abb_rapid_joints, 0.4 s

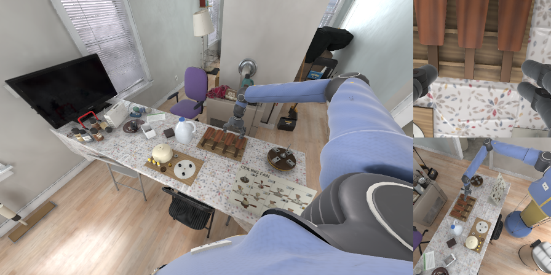R joints 85 60 -107 92 -63 -11 -104, 775 -539 971, 14 -6 -99, -72 -70 -6, 103, tips 0 -67 177, 15 58 178, -15 58 178. Torso joints 926. Base. Head -23 46. Camera 132 -41 1742, 64 -27 -72, -39 -92 0
MoveAbsJ [84.7,60.3,-107.4,91.6,-63.0,-10.5,-103.6], vmax, fine, tool0;
g_MoveTo 103.2;
Set_thumb [0.0,-67.5,177.0];
Set_index [15.2,58.2,178.3];
Set_middle [-15.2,58.2,178.3];
Set_torso [925.8];
Set_base [0.0,0.0,0.0];
Set_head [-22.9,45.8];

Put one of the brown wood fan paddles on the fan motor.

MoveAbsJ [79.2,50.6,-108.3,75.8,-62.4,0.8,-107.8], vmax, fine, tool0;
g_MoveTo 71.6;
Set_thumb [0.0,-53.2,177.0];
Set_index [15.2,38.7,178.3];
Set_middle [-15.2,38.7,178.3];
Set_head [-22.8,45.8];
